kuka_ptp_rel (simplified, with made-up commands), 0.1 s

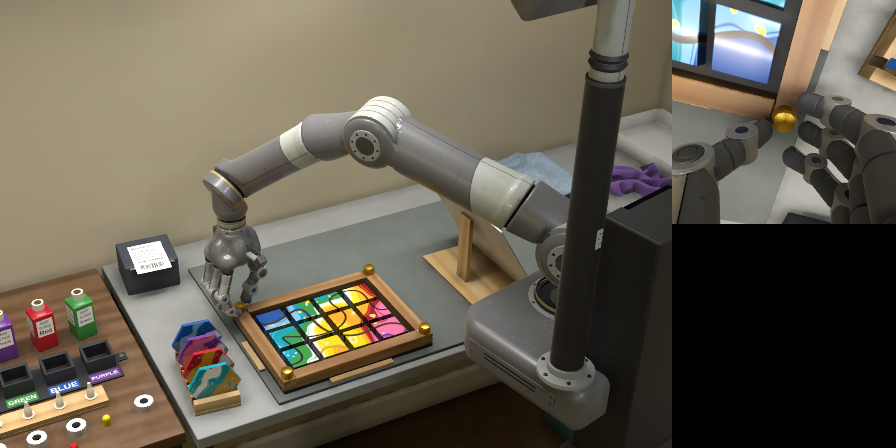R joints -24 66 -5 61 -12 63 -89, 720 256 68, 0 0 -100, 0 100 0, 24, tips 0 -23 175, 30 20 178, 0 24 178, -30 10 175. Torso joints 838. Base. Camera -825 1214 1363, 67 -53 -52, -63 -78 -1

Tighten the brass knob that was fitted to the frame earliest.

PTP_REL {A1 0.66, A2 -0.29, A3 1.48, A4 0.54, A5 -1.53, A6 -0.41, A7 -5.51}
GRIP(35.8)
SET_thumb({thumb_x 0.0, thumb_y 1.9, thumb_z 0.5})
SET_middle({middle_x 0.0, middle_y -0.9, middle_z -0.1})
SET_ring({ring_x 0.0, ring_y 1.7, ring_z 0.5})
